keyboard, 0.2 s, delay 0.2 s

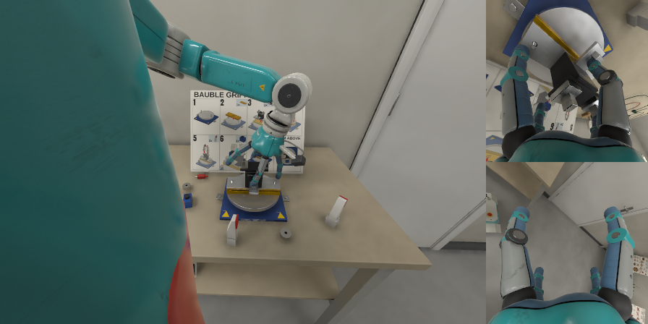R 406 -64 -280, 24 66 71, 97 -13 -20, 126, tips 0 -73 123, 72 0 123, 0 72 123, -72 0 123. L 31 261 366, -31 94 13, -5 12 -99, 101, tips 0 48 129, 73 0 123, 0 -67 125, -73 0 123. Base. Head 60 33. Camera 368, 0 54 84, 100 0 0

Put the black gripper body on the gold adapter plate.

L> r4 z25 thumb 0 -9 0 index -7 0 0 middle 0 7 1 ring 7 0 0
